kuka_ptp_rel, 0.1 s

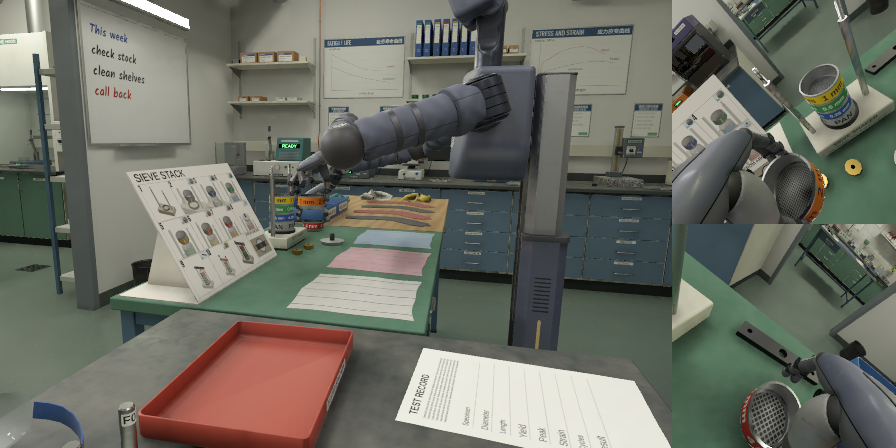R joints 58 52 -74 87 -135 51 -134, 622 -306 868, -1 0 -100, 100 -1 -1, 95, tips 15 -8 124, 24 102 125, 7 102 125, -10 40 66, -21 39 60. L joints 69 32 -76 117 39 -94 77, 510 66 995, 0 0 -100, -100 0 0, 71, tips 15 -5 125, 24 -91 126, 6 -91 125, -10 -43 56, -22 -41 51. Torso joints 738. Base. Camera 117 1311 1150, 25 -95 -18, -97 -25 1

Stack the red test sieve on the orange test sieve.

R: PTP_REL {A1 -0.27, A2 -0.06, A3 -0.08, A4 -0.16, A5 -0.27, A6 -0.32, A7 0.16}
R: GRIP(95.2)
L: PTP_REL {A1 0.60, A2 -3.04, A3 0.09, A4 -1.64, A5 -0.01, A6 -1.37, A7 0.59}
L: GRIP(55.7)
